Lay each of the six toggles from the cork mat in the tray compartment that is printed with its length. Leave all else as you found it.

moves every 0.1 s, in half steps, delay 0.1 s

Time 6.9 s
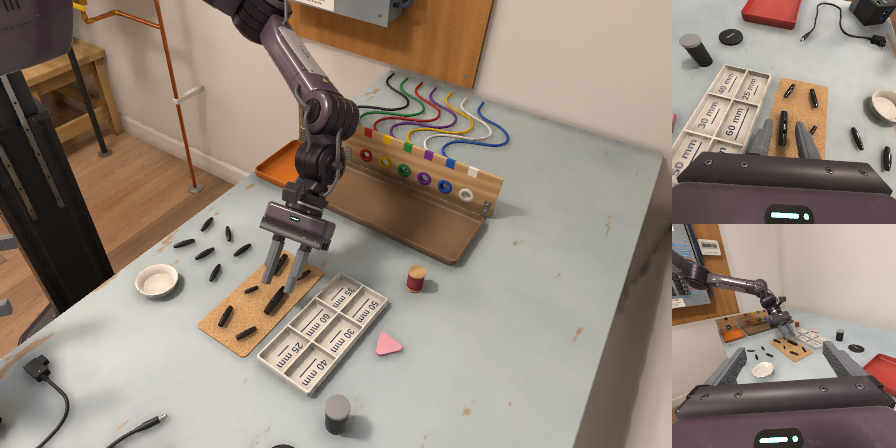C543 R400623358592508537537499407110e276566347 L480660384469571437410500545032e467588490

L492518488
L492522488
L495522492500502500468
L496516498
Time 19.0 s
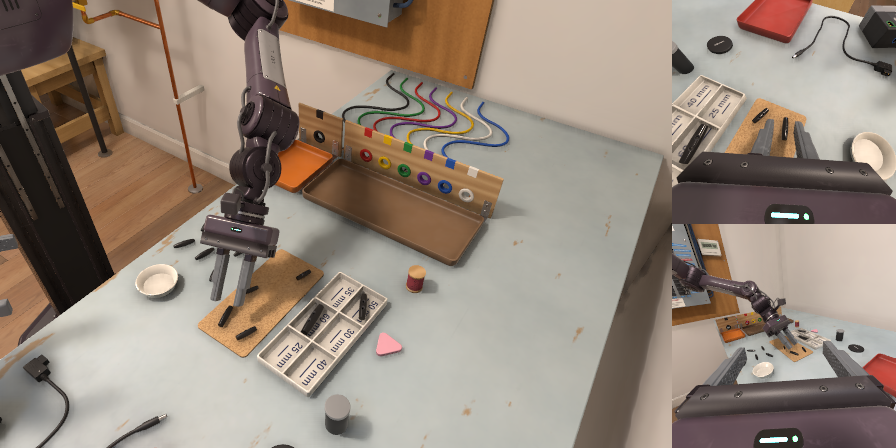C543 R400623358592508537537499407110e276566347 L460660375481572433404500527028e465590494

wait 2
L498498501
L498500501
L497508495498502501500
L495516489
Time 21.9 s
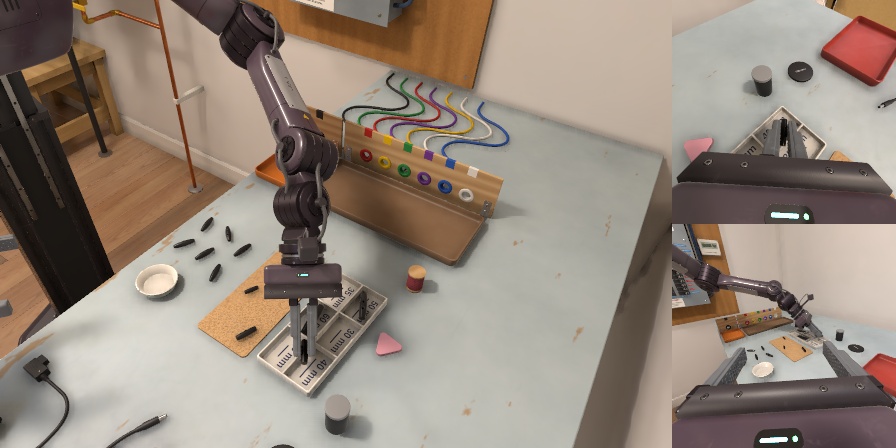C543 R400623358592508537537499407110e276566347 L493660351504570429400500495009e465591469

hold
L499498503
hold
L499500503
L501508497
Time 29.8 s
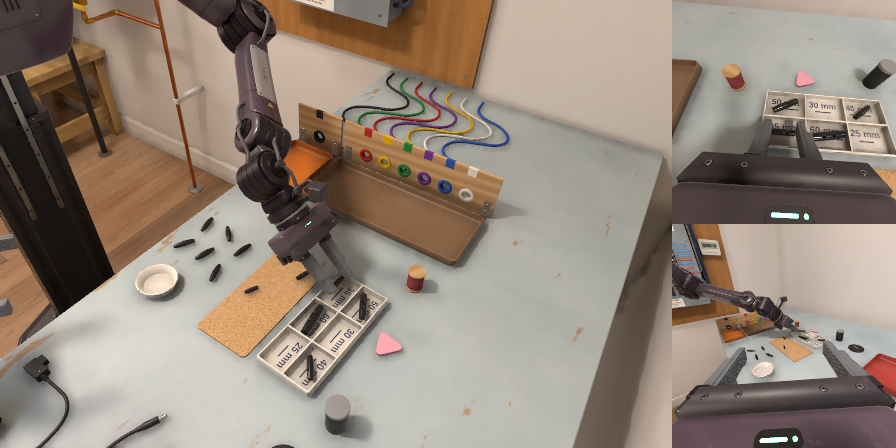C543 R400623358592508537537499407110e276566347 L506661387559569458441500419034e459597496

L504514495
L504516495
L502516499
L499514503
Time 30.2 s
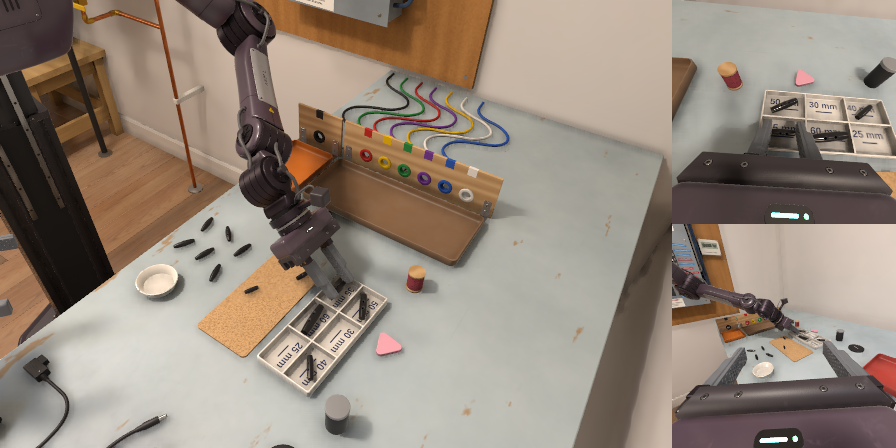C543 R400623358592508537537499407110e276566347 L507664386558568456440500420034e459598495

L499508503500500500510
L499502503500500500505
L499500503
hold
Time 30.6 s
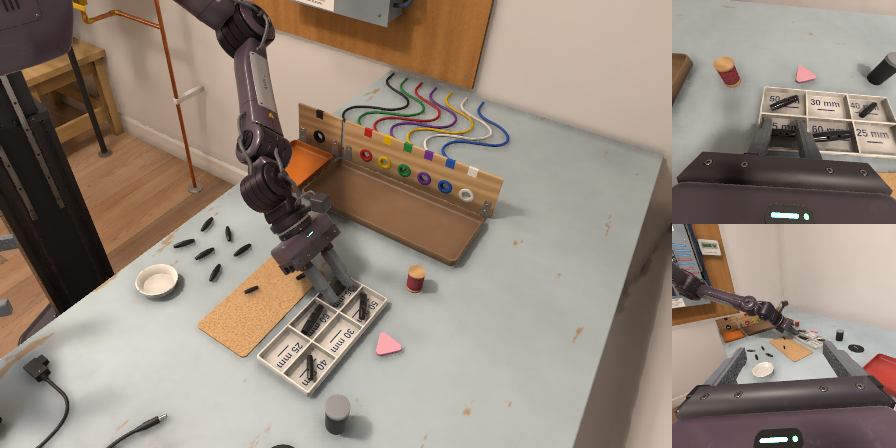C543 R400623358592508537537499407110e276566347 L507666386558568456440500420034e458598494

hold
hold
hold
hold
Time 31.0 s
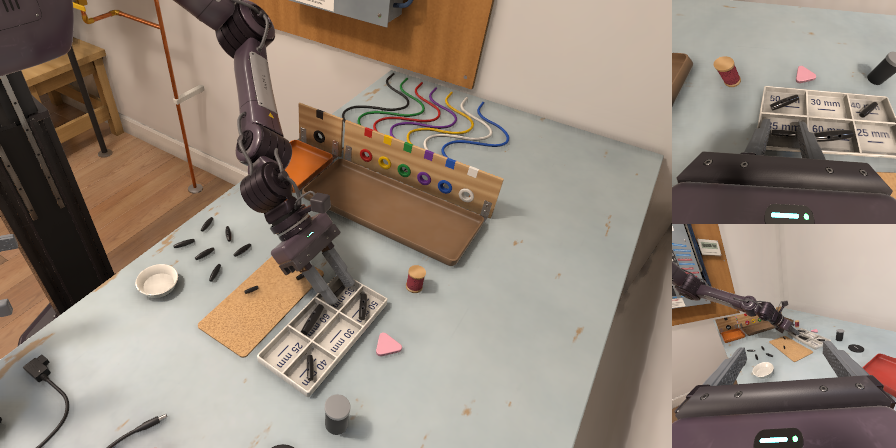C543 R400623358592508537537499407110e276566347 L507666386558569456440500420039e458598494

L500486500
L497474502500502500505
L483464514501506502500
L464464528502514503500
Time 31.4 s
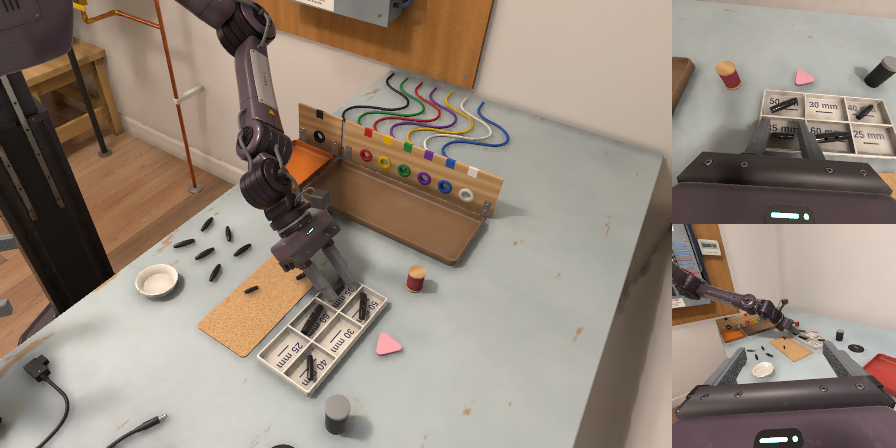C543 R400623358592508537537499407110e276566347 L507663386558568456440500420039e459597495

L449472538502522503500
L440488544502524503500
L447498539502520503500e496478545
L458508530501514502500
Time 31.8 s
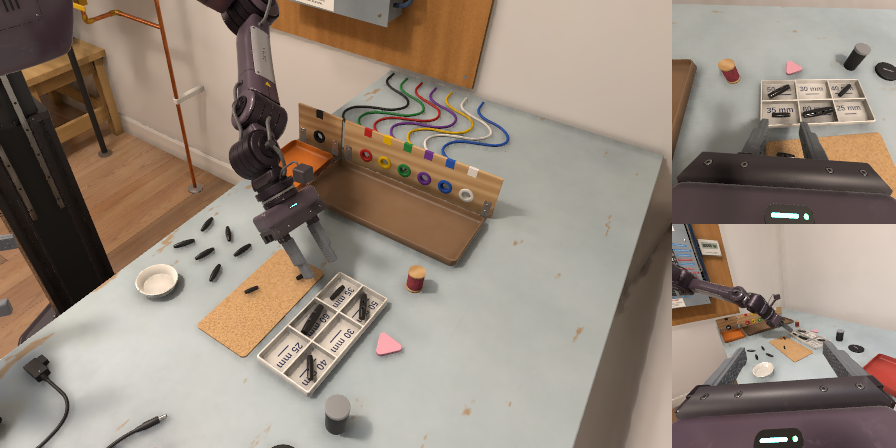C543 R400623358592508537538499407110e276566347 L497657393550571450429500429044e460591507

L470510520501508502500
L482510512
hold
hold
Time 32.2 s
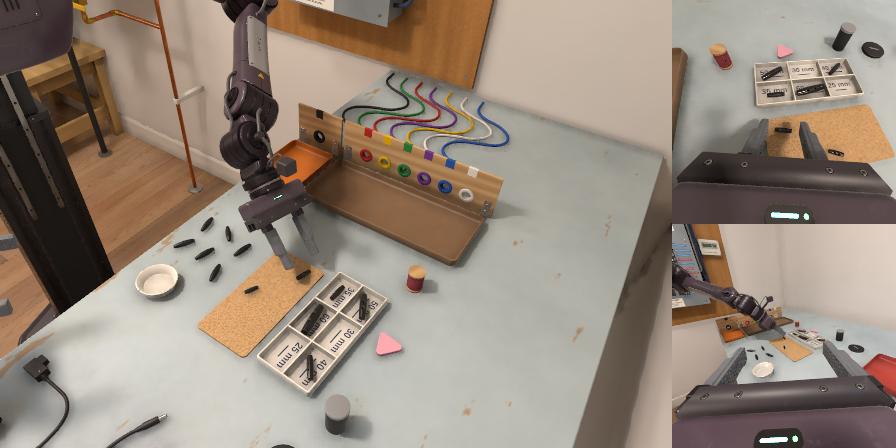C543 R400623358592508537537499407110e276566347 L490660398545572447424499435044e459589512

hold
L499498503
L501500502
L505508497499502498500
L508518490
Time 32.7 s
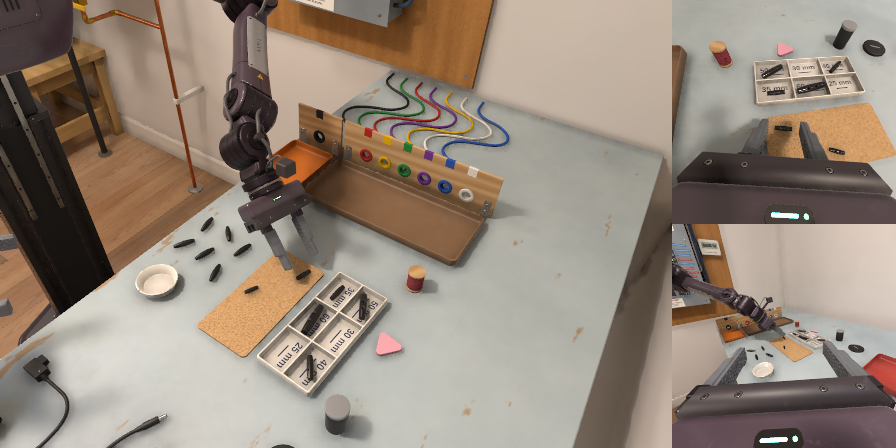C543 R400623358592508537537499407110e276566347 L490660398545572447424499435044e459589512

L506522491
L504522495502500499460
L502518499502500499460
L500510500499500498460
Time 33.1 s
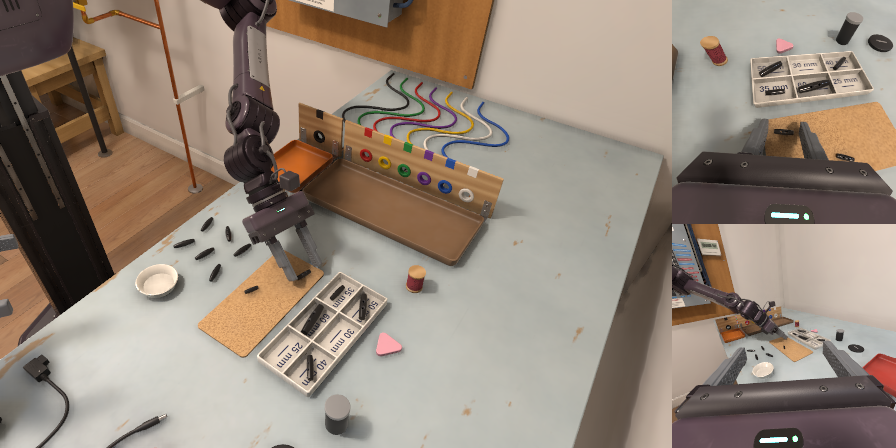C543 R400623358592508537537499407110e276566347 L491665396545572447424500435044e458591509

L501504502
hold
L498500501500500500468
hold
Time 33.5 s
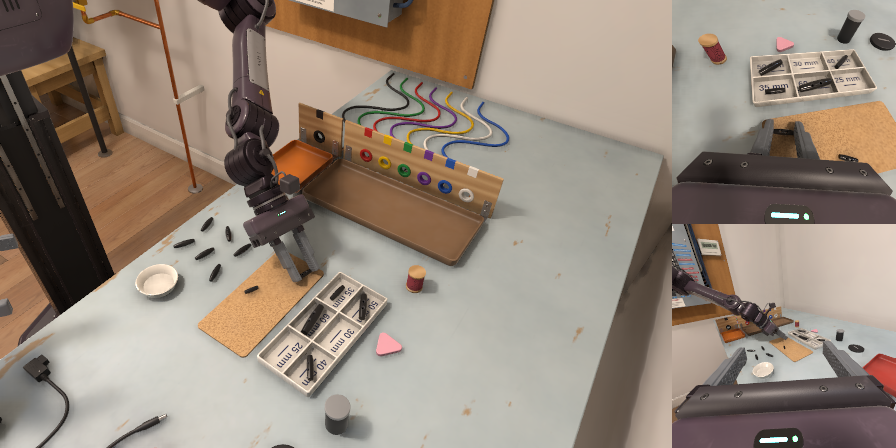C543 R400623358592508537537499407110e276566347 L492666396546571447424501435029e458592509

hold
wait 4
L499486503
L500472500
L510464479500496500500
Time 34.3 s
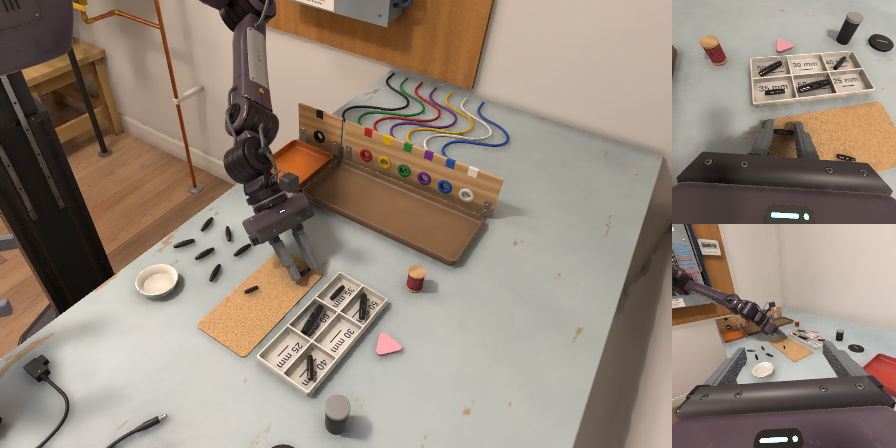C543 R400623358592508537537499407110e276566347 L492664396546571447424501435029e458592509

L521464455500490500500
L529476435500484500500
L535486422498480501500
L536494419497480499500
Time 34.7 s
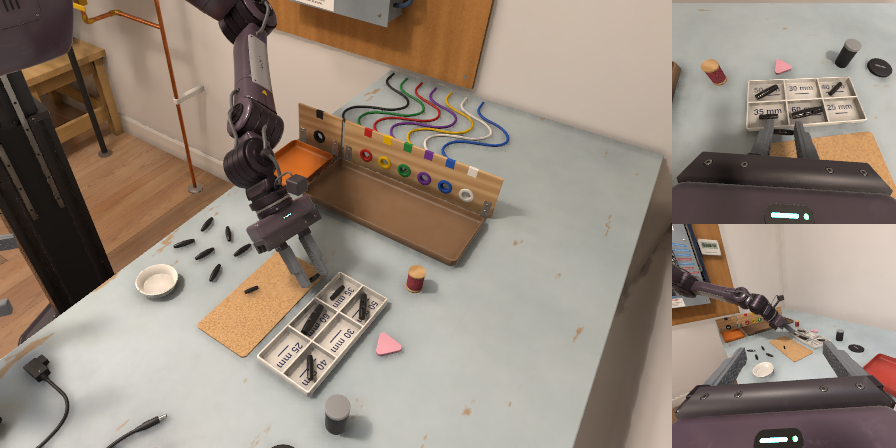C543 R400623358592508537537499407110e276566347 L497659385550571451430500429029e459595501

L533500426499482498500
L527504439499486498500
L520506454499492498500
L515508471500496500500
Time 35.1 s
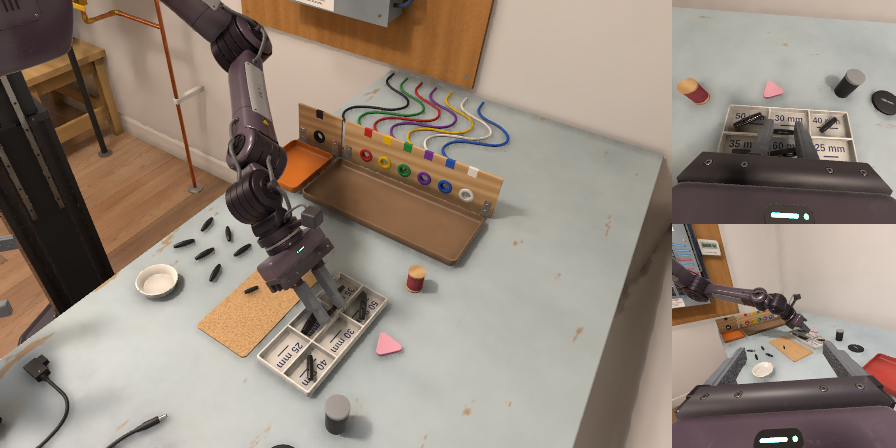C543 R400623358592508537537499407110e276566347 L504659369556571457439500421029e458600481

L509508485500498500500
L503504493
hold
hold
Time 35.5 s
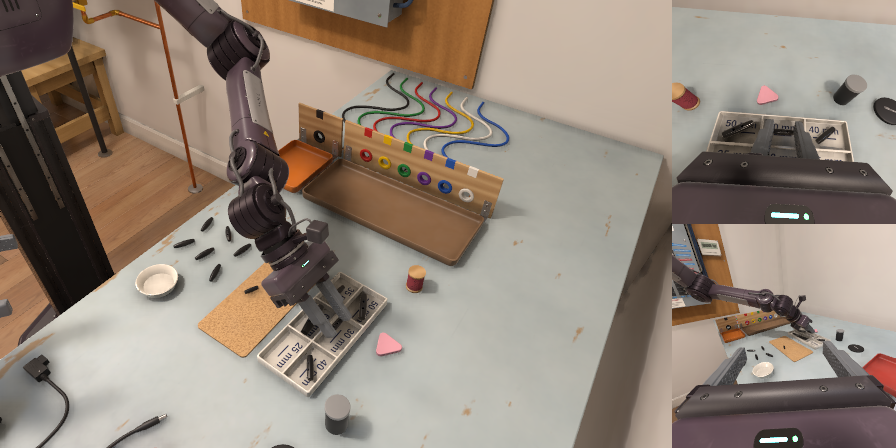C543 R400623358592508537537499407110e276566347 L506661365557571458440500420029e457601475

L503508501
L507516500497500499500
L506518498
L503518501
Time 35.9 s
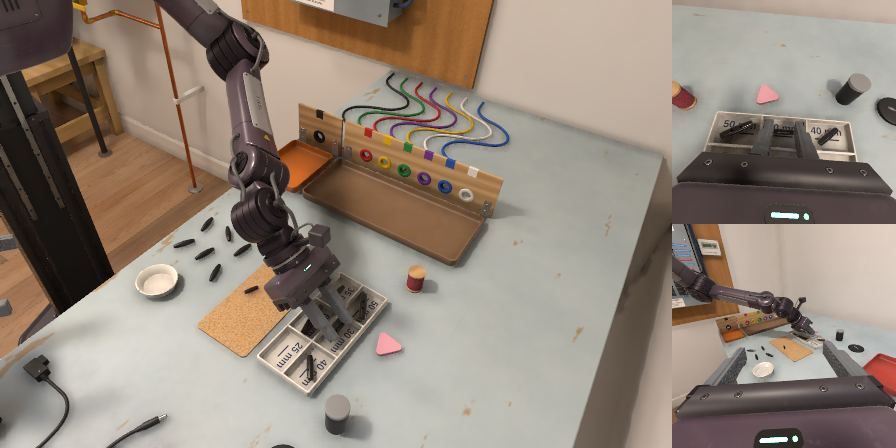C543 R399623358592508537537499407110e276566347 L507663365557570457440500420029e457601474

L499514503
L499508503500500500510
L499504503500500500505
hold
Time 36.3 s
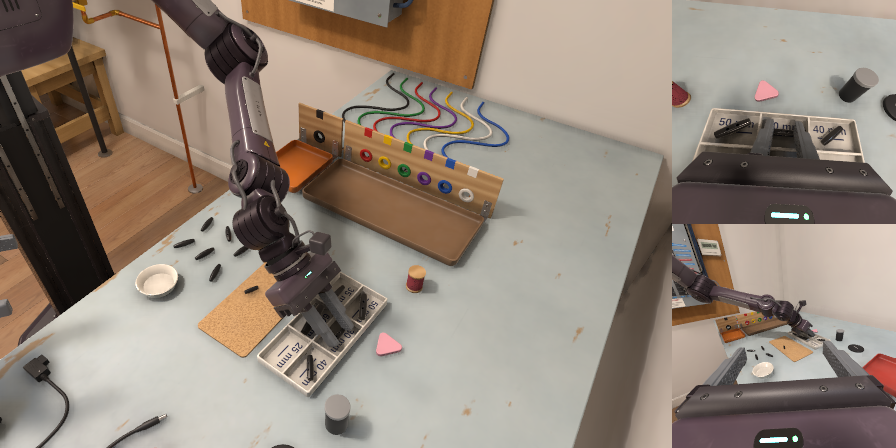C543 R400623358592508537537499407110e276566347 L507666364557570457440499420029e457601473

hold
hold
hold
hold
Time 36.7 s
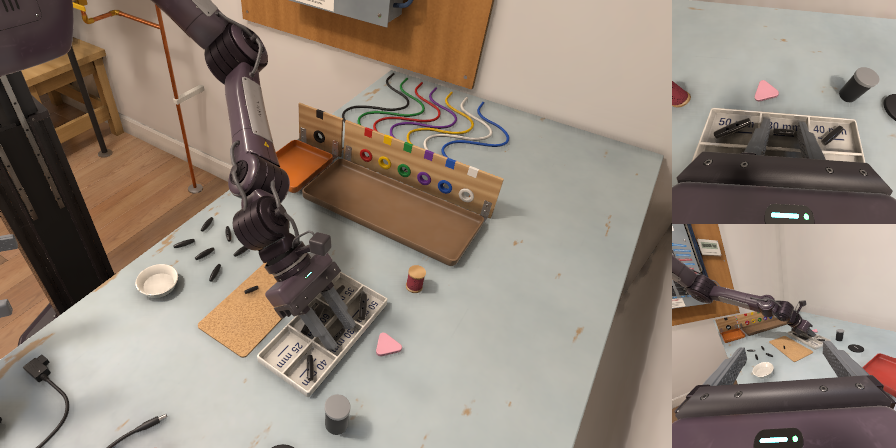C543 R400623358592508537537499407110e276566347 L507666365557570457440500420035e457601473

hold
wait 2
L499484503
L496472505500500500505
L479466516500504500500
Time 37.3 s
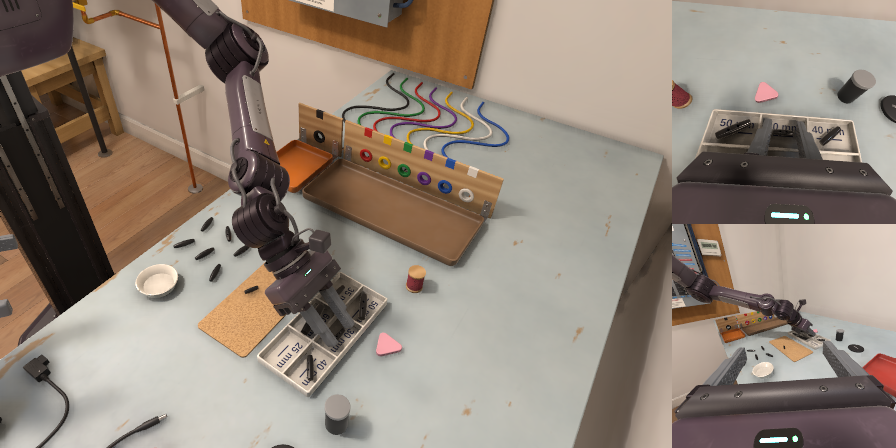C543 R400623358592508537537499407110e276566347 L507664365557570457440499420034e457601473

L456468531500512500500e500502548
L437474543503518501500e499500565
L426482551503524501500e503494570
L421490551501526502500
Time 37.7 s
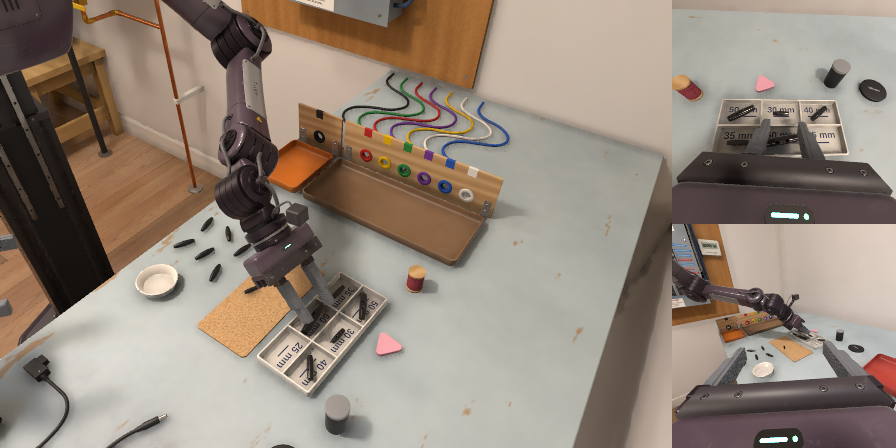C543 R399623358592508537538499407110e276566347 L496658372552571452432500427039e458600484

L420496552501528502500
L421502551501526502500
L426504548502522503500
L438506540501518502500
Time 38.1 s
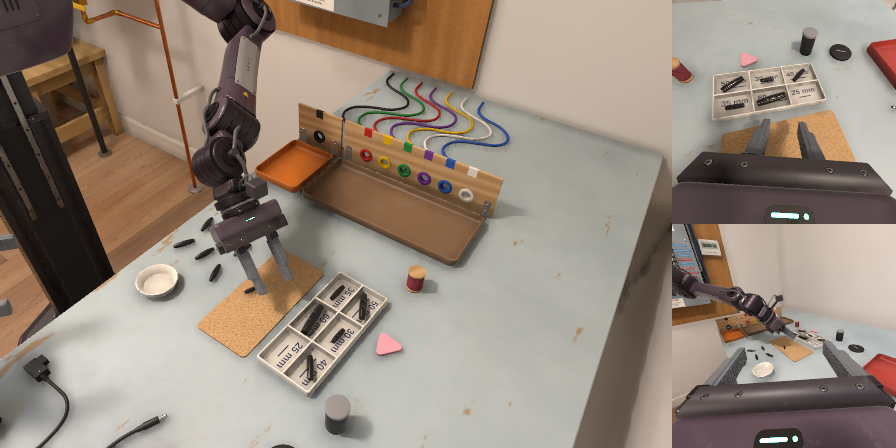C543 R400623358592508537537499407110e276566347 L478657383541572444419500441039e458596500

L450510533501514502500
L467510522
L481508515500502500500
L490506507
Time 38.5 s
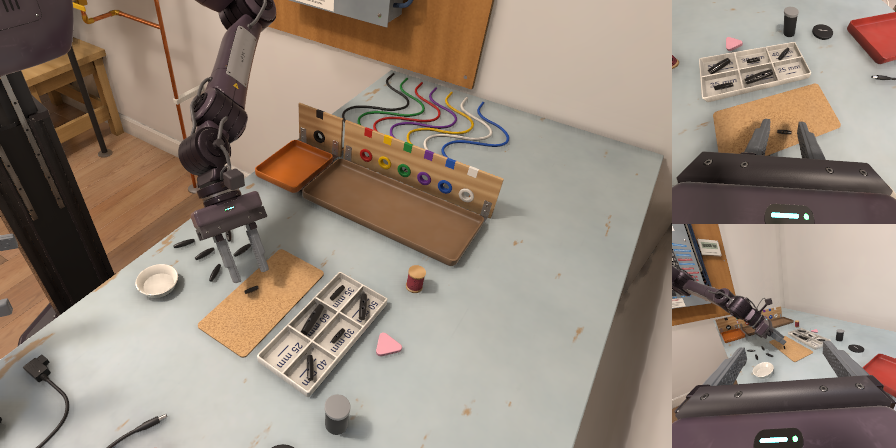C543 R400623358592508537537499407110e276566347 L469659389536573441414500448039e458593507

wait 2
L499498503
L501500502
L504508495
L505518490500502500500
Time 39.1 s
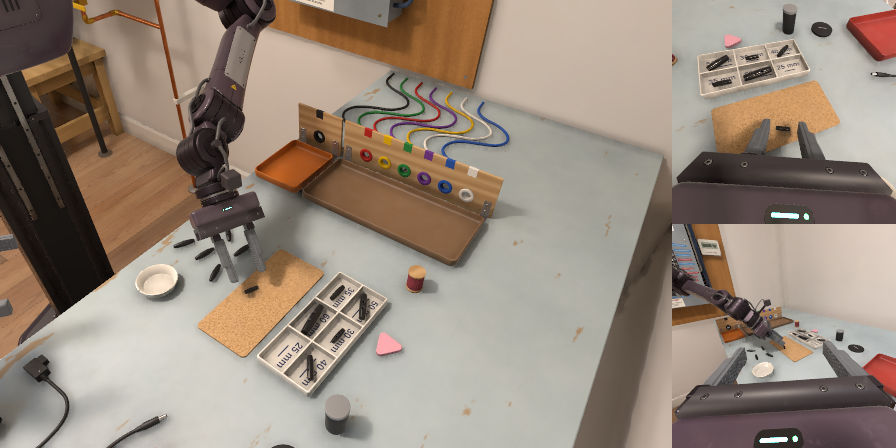C543 R400623358592508537537499407110e276566347 L468660389536573441414500448039e458593508

L503522491
L504522495502502499461
L502516499
L501510502
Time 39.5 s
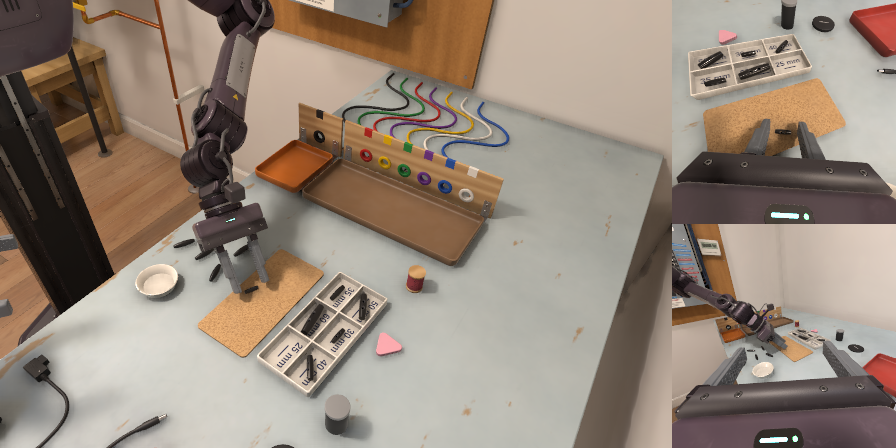C543 R400623358592508537537499407110e276566347 L469665387535573441414500449039e457595505

hold
hold
hold
hold
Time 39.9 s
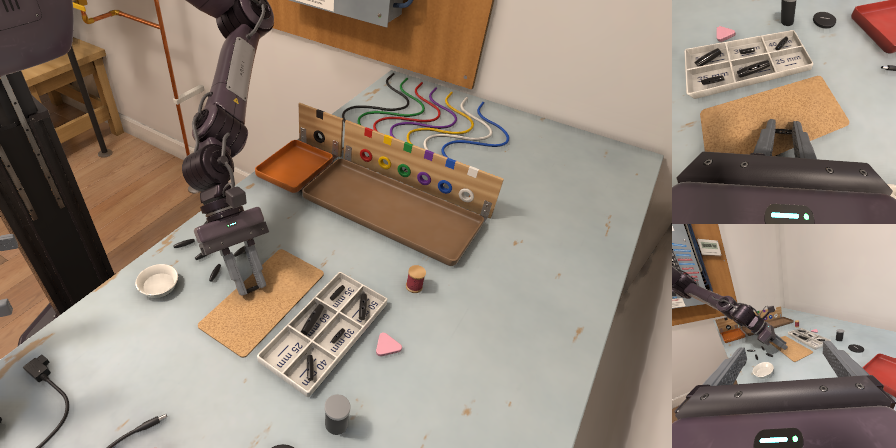C543 R400623358592508537537499407110e276566347 L469666387535573441414501450024e457595505

hold
L498484501
L501470497498498501500
L515466479497490499500
L526466456499480498500
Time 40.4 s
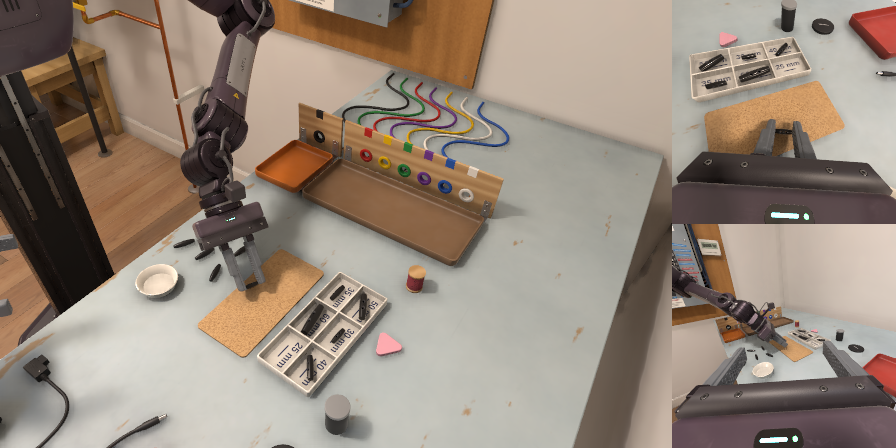C543 R400623358592508537537499407110e276566347 L470662386536573441415500448024e458595505

L534476439499474498500
L537486433499468498500
L537494433499468498500
L534500435497470499500
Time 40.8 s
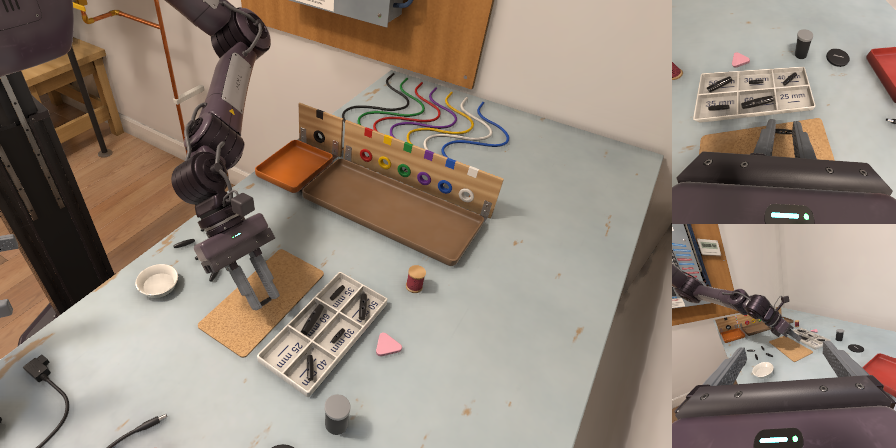C543 R400623358592508537537499407110e276566347 L478658372548572450427500431024e456601491

L530504444497474499500
L525506455499482498500
L518508469499490498500
L511508483
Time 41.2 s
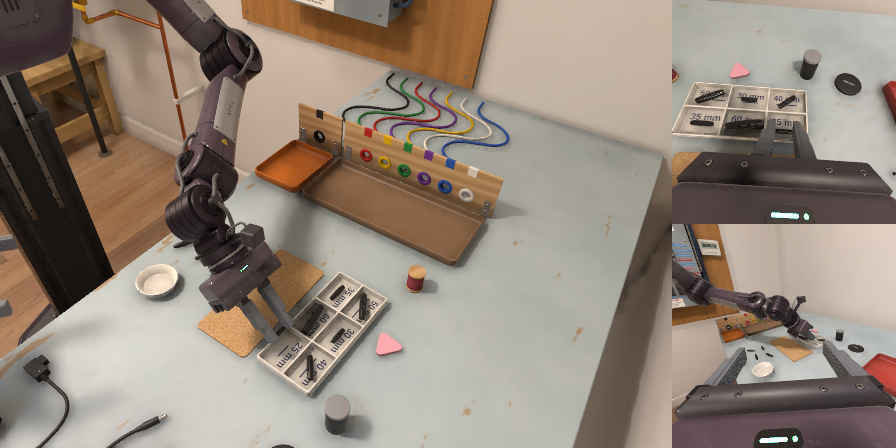C543 R399623358592508537537499407110e276566347 L484659360557571458440500420024e454604474

L504504495
hold
hold
hold
L503508501
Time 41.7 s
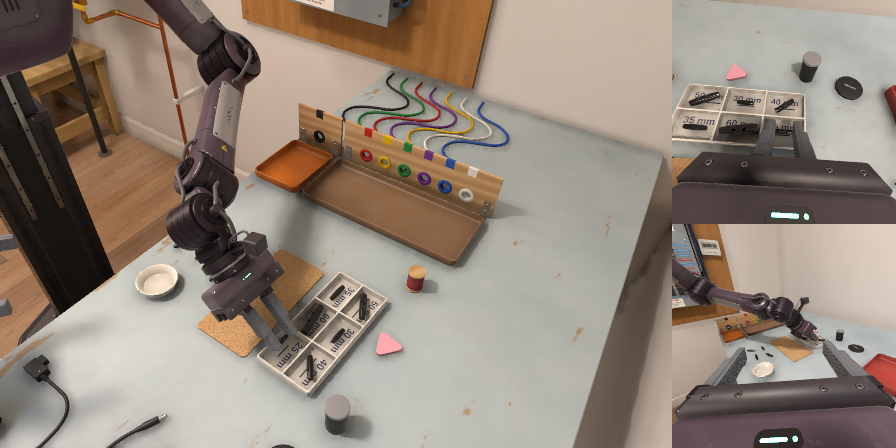C543 R399623358592508537537499407110e276566347 L485660358557571458441500419024e454604470

L506518498501500502500
L506520498
L503518501
L499514503
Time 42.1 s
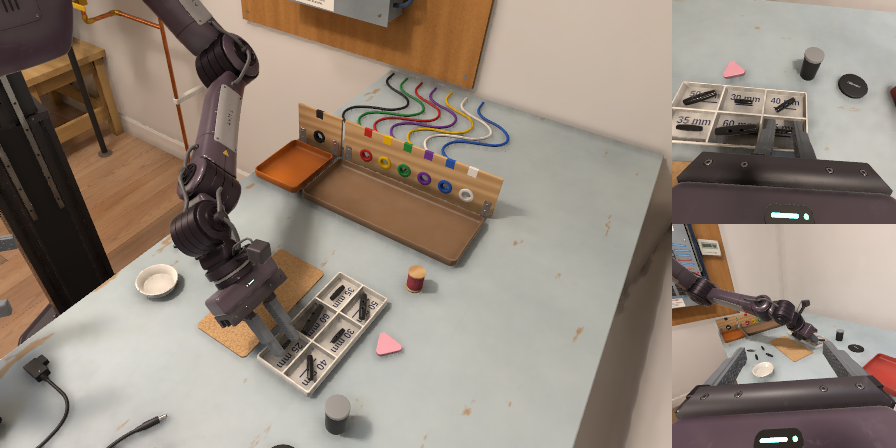C543 R399623358592508537537499407110e276566347 L486664358556571459441500419024e453604469

L499508503500500500510
L499504503500500500505
hold
hold
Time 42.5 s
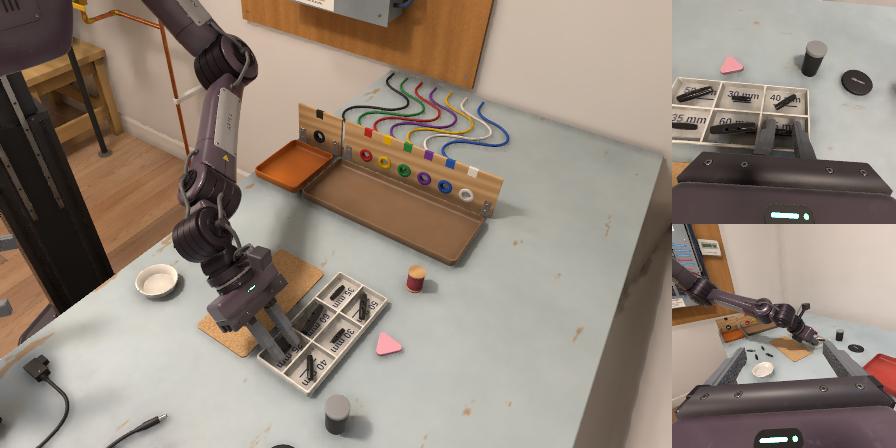C543 R399623358592508537537499407110e276566347 L486666357556571459441500419024e452604468

hold
hold
hold
hold
L499484503e497504502
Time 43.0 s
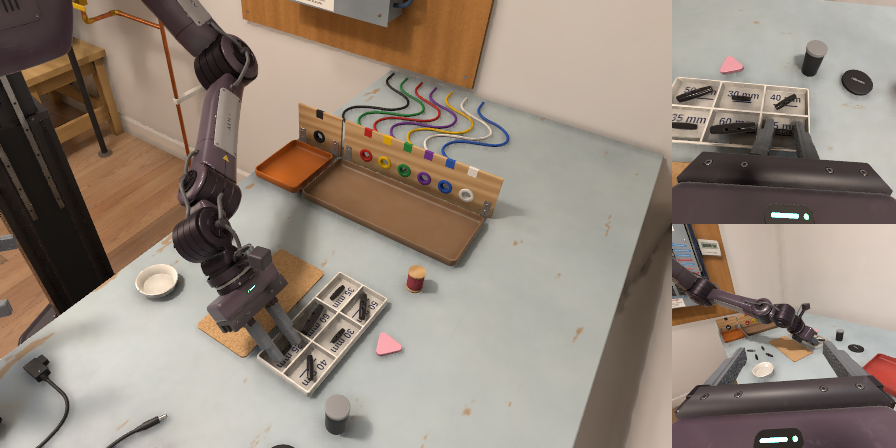C543 R399623358592508537537499407110e276566347 L486666357556571459441500419029e452604468

L498464504498500501540e498502508
L488444515500500500540e506498520
L478430529500500500540e509498532
L466426544500500500540e508498545
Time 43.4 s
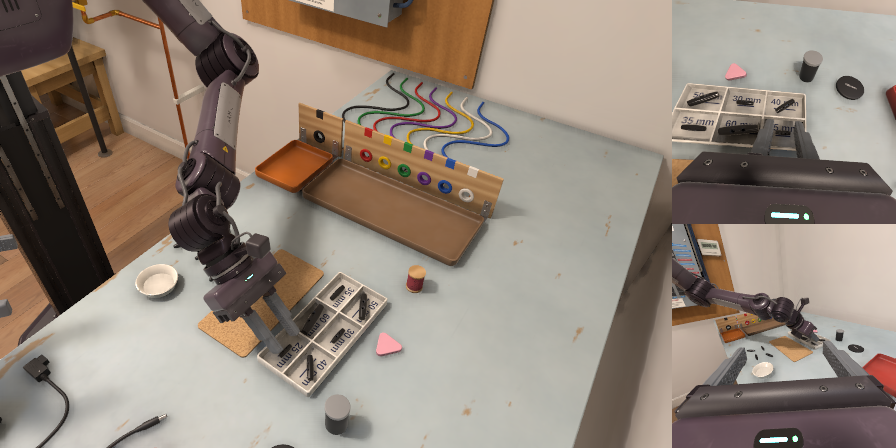C543 R400623358592508537537499407110e276566347 L485659359556571458441500420029e453604471

L457428555500500500537e504498550
L455438556e502498547
L461446550e501498538
L471460536e500500526
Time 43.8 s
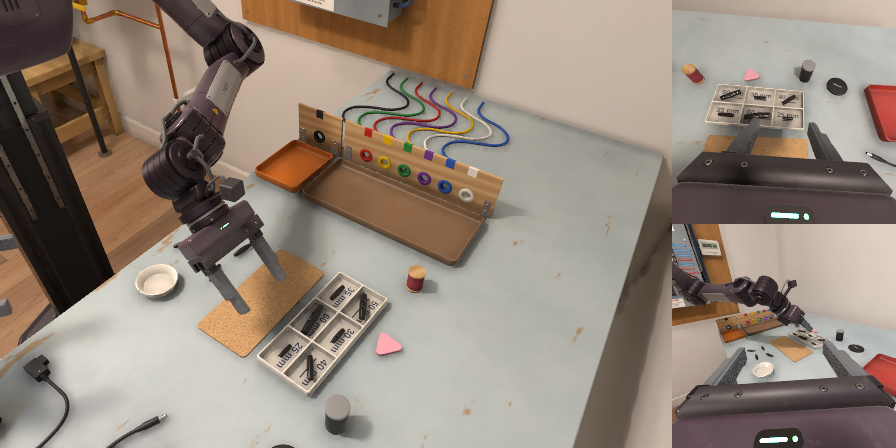C543 R399623358592508537537499407110e276566347 L476644369556571458440500420069e454604483

L482474524e499500513
L490488511e498502504
Le497502499
L499500503
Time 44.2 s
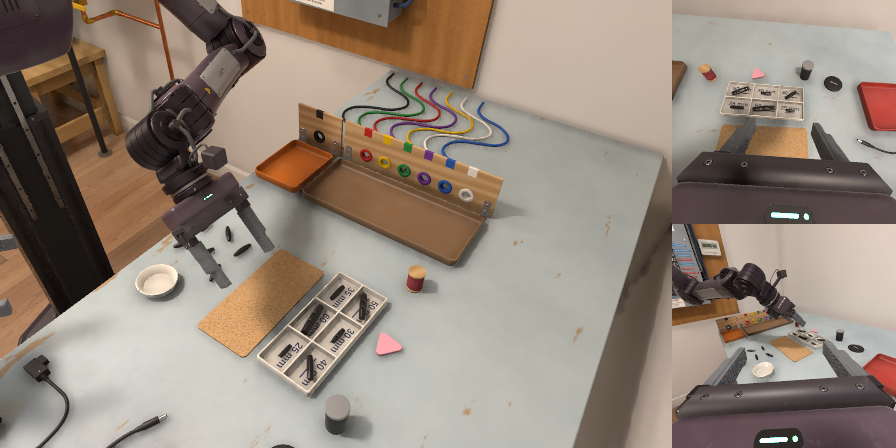C543 R399623358592508537537499407110e276566347 L472637374556571458440500420080e455603487

hold
hold
hold
hold
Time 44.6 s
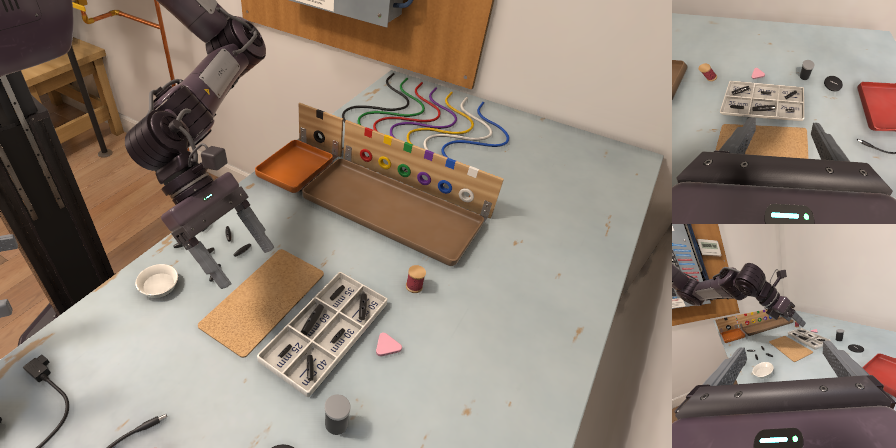C543 R400623358592508537537499407110e276566347 L472638374556572458441500420080e454603487

hold
hold
hold
hold
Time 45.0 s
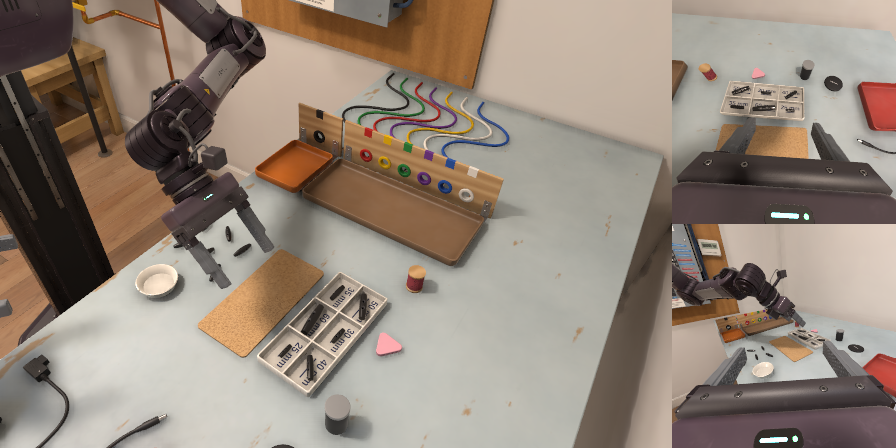C543 R400623358592508537537499407110e276566347 L472638374556572458441500420080e454603487

done
